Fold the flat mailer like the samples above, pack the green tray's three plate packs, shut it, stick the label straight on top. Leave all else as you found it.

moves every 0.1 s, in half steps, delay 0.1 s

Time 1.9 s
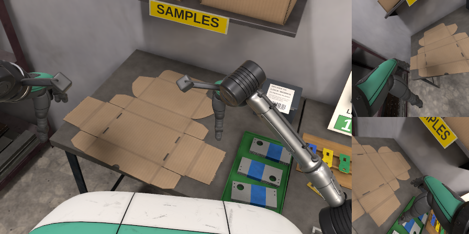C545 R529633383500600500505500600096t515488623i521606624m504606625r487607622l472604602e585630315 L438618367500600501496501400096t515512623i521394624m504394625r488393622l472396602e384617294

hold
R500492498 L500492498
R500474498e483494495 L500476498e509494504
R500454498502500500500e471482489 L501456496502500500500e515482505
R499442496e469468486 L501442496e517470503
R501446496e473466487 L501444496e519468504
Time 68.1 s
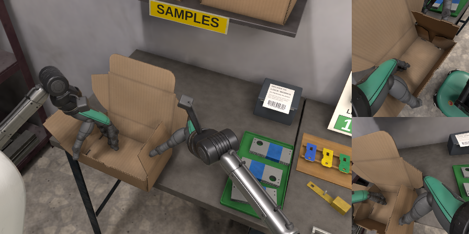C545 R497650377427566517543526586096t513488622i521608623m504606625r487607622l472604602e559616271 L451662379492590458428466440096t515509622i521394624m504394625r488393622l472397603e382646334

Rt504501501i500497501
Rt504501501
Rt505501501 Lt499498500
Ri500498501
Lt500498500
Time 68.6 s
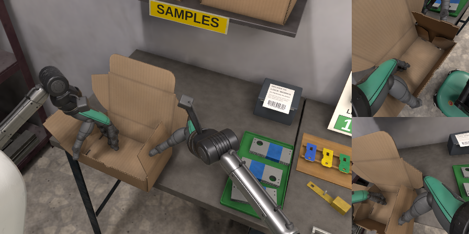C545 R497650377427566517543526586096t515487623i521606624m504606625r487607622l472604602e559616271 L452662379492590458428466440096t515509622i521394624m504394625r488393622l472397603e382646334

Ri500497501
hold
Rt503502501
Ri501497501
Ri501496501
Rt502502500 Lr497497499
Ri500495501
Ri500495501
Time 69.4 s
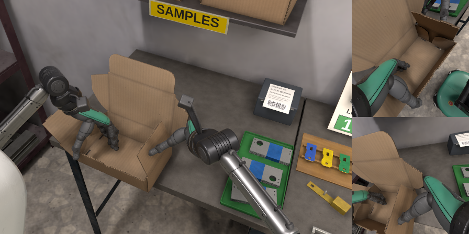C545 R497650377427566517543526586096t516487623i521605624m504606625r487607622l472604602e559616271 L452662379492590458428466440096t515509622i521394624m504394625r488393622l472397603e382646334

Ri500494502
Ri500493502 Lr497497500
Rt502502501i500492503
Rt501503501i500491502
Rt501504501i500491502 Lt500499501
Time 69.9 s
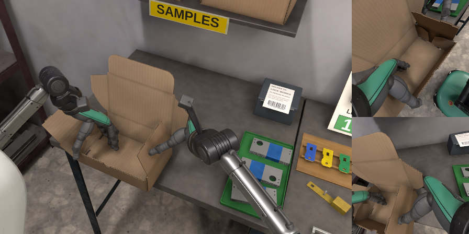C545 R497649377427566517544526586096t516488623i521603625m504606625r487607622l472604602e559616271 L452662379492590458428466440096t515509622i521394624m504394625r487393621l472397603e382646334

hold
Lr498496500
R490506500502504498500i499493502 L498516500
R483510497508516490500i499492502 L500516502
R479514496513522485500 L501518504
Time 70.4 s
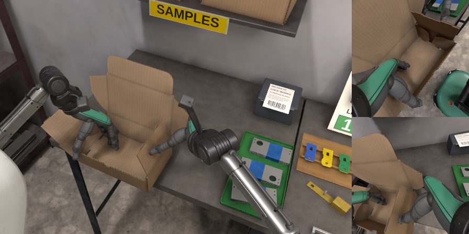C545 R497650377427566519545525586096t516489623i521601626m504606625r487607622l472604602e559616270 L452662379492590458428465440096t515511622i521394624m504394625r488394622l472397603e382646334

R477516497517522482500t500502500 L501518506r497494499
R479520498520518480500t499502500 Lr497493498
R484526499524512477500t497501500i499494501 L500516502r496491498
R488528500523504475500 Lr496490497
R492530502523498473500t495501500i500495501 Lr496489497
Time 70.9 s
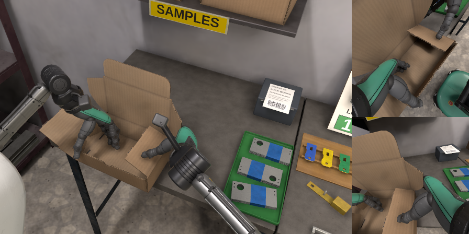C545 R495652377442570542561503579096t519491623i521598626m504606625r487607622l472604602e557622268 L452662380492590457428465440096t516511622i521394624m504394625r489397623l472397603e383645335

R499532504521496471500t494502500i500496501e493520493 L500518502r495489496
R501532506518494470500t493502500 Lr495488496
R504528507513494475500t492503500
R504522507507496484500t491503500 Lt499497500r495487496
Rt491503500i501497501 Lr494486495
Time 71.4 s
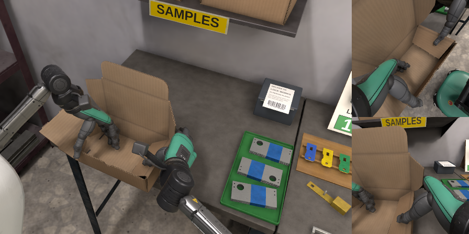C545 R495656377457572554557475579096t520490623i520598626m504606625r487607622l472604602e556627266 L452662380492590457428465440096t516511622i521394624m504394625r488397623l472397603e383645335

Rt489503500i501497500
Ri501498500 Lr494485495
Rt488503500
Rt488503500 Lr494485495
Rt487503500i502498501
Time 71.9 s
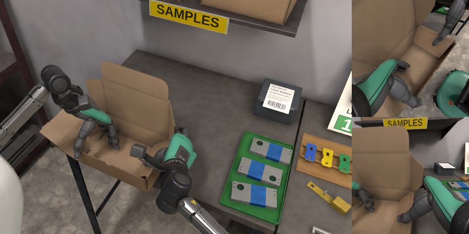C545 R495656377458572555556474578096t519491623i520598626m504606625r487607622l472604602e555627266 L452662380492590457428465440096t516509622i521394624m504394625r488395622l472397603e383645335

Rt487503499i502497501
Rt487503499 Lr494484495
Rt487503499
Rt487503499 Lr494484494
Rt487503499
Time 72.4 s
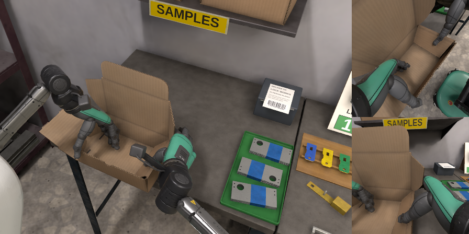C545 R495656377458572555557474578096t517491623i520598626m504606625r487607622l472604602e555627266 L452662380492590457428465440096t515509622i521394624m504394625r488395622l472397603e383645335

Lr494483494
Rt486503499
hold
Lr493482493
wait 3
Rt486503499 Lr495486494
Ri502496501 L500518502r496488495
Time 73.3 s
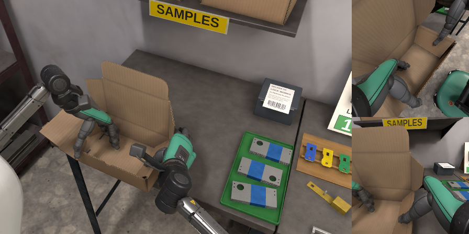C545 R495656377458572555557474578096t516491623i520598626m504606625r487607622l472604602e555627266 L452662380492590457428465440096t515509622i521394624m504394625r486389620l472397603e383645335

Lr496491496
Rt487504499 Lr497493498
Rt488504499 Lr498497499
Lr499499500
Lt498499500r500502502
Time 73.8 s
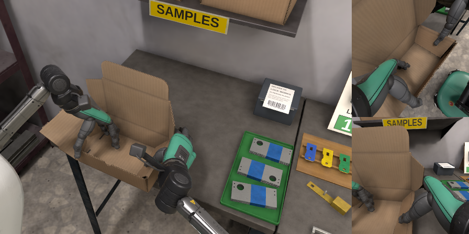C545 R495656377458572555557474578096t515491623i521598626m504606625r487607622l472604602e555627266 L452662380493590458428466439096t516509622i521394624m504394625r484381617l472397603e383645335

Rt491503500 Lr500504503
Rt493503500 Lr501507503
Rt496502500 L502506498494502499500r501507503
Rt498502500 L503482493502500491500r501509504
Rt500502500 L500456492511502483500r502511504
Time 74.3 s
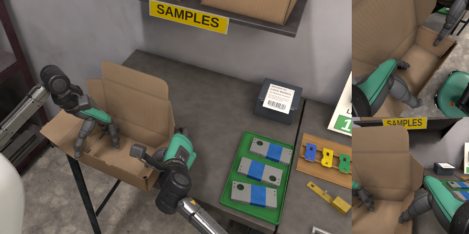C545 R495656377458572555557473578096t515490623i521598626m504606625r487607622l472604602e555627266 L452662380493591458428466439096t516510622i521394624m504394625r485383618l472397603e383646335

Rt496502500 L492438491518504478500
Rt500502500 L482434491520508478500t500503501r501503500
Rt494502500i500497501 L473436495520510480500t501504501e474504485
L465438499521512482500
Ri499497501 L463438499521514482500
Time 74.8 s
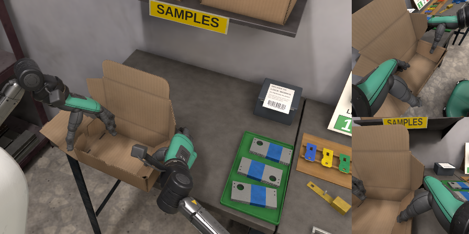C545 R495657378458572555556473578096t520490623i522598626m504606625r487607622l472604602e555627266 L450648379507596473422489439096t514511623i521394624m504394625r487393622l472397603e377647331

Ri499497500 L469448498517512484500
Ri499498500 L484472499
Ri499499500
Rt495502500
hold
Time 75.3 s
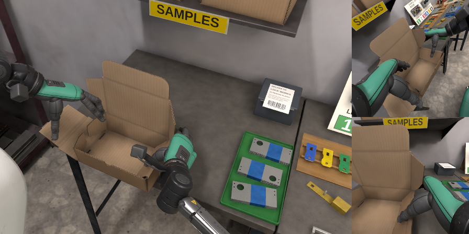C545 R495657378458572555556473578096t518490623i521598626m504606625r487607622l472604602e555627266 L444638379515597484417504445096t515512623i521394624m504394625r487393622l472397603e372647329

L500500500
Ri501499500
hold
L498498498
hold
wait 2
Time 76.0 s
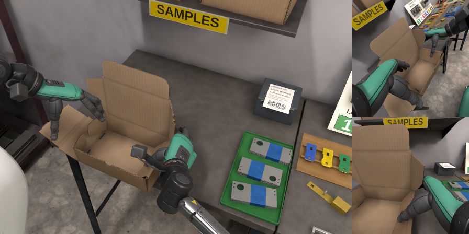C545 R495657378458572555556473579096t518491623i521598626m504606625r487607622l472604602e555627266 L444638378515597483417503445096t515512623i521394624m504394625r487393622l472397603e372647329

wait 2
Li501500500r500513501l500502501
Ri500498501 Li502500500m501500500r501540494l502525506
Lm502500500r502561468l506555494
Li502499500m502500500r503552450l507561466
Lr501526453l504538454
Ri501498500 Lr501506474
